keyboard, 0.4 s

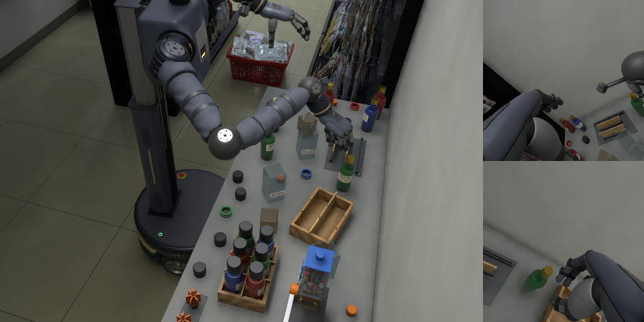R 325 924 1022, 4 100 -2, 91 -4 -42, 22, tips 15 28 124, 24 65 125, 6 65 125, -10 40 66, -22 39 59. L 165 688 1258, 34 94 -4, -93 34 12, 96, tips 15 12 123, 21 -106 124, 4 -106 125, -13 -107 122, -28 -104 102. Base. Camera 1927, 1 70 71, 100 -2 0

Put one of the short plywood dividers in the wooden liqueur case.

R> d26 f38 w99 i1 q5 j1
